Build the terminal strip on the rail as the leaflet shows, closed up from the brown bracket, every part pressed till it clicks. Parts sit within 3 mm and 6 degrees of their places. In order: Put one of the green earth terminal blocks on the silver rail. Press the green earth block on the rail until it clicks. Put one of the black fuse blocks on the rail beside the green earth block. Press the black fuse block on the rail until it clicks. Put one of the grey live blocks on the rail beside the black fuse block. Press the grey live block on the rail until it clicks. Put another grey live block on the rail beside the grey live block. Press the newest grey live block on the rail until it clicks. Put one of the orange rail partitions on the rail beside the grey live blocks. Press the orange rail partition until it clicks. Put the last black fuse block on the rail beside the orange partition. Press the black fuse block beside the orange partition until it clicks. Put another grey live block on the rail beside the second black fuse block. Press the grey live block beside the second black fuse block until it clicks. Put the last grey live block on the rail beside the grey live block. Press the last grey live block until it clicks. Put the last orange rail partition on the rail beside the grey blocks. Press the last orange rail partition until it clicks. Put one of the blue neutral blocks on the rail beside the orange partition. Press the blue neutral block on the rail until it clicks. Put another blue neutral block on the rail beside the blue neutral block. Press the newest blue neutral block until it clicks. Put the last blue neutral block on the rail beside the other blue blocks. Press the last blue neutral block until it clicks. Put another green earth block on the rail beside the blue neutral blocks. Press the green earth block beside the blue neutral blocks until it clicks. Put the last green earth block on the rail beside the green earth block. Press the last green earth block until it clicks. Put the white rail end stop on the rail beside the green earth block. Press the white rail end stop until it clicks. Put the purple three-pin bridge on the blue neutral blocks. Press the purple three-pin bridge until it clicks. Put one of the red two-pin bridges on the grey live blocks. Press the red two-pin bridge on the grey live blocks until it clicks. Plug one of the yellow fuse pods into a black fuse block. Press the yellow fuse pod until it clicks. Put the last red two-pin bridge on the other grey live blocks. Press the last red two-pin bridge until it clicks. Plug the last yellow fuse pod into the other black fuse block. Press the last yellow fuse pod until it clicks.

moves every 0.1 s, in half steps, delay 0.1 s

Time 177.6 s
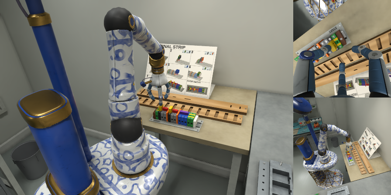C531 R507633483501600500494500600072t500451648i536521647m464521646e477527417

R472414454t500488498i517510500m483510500
R472420452t500488499i517510500m484509500
R476436461t500485500i516509500m484509500
R484456473t500485501i516509500m484509500
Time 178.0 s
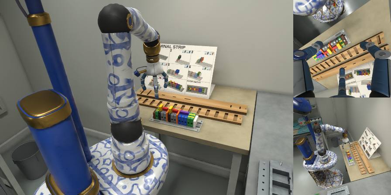C531 R501617474501600502494498600109t500436647i554531647m446531647e478524401

R492476488t500489500i512507499m487507499
Rt500492499
hold
Rt500498500
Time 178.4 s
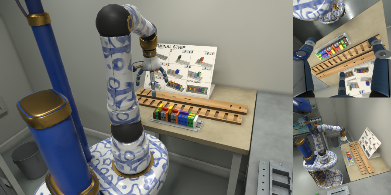C531 R499611471501600502494498600142t500419647i570541646m429541646e478523395

hold
hold
hold
hold
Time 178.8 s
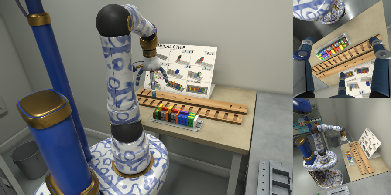C531 R499611471501600501494499600142t500418647i571541646m429541646e478523395

hold
hold
hold
hold
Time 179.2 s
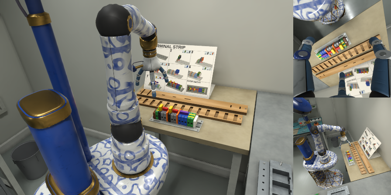C531 R499611471501600501494499600142t500418647i571541646m429541646e478523395

done
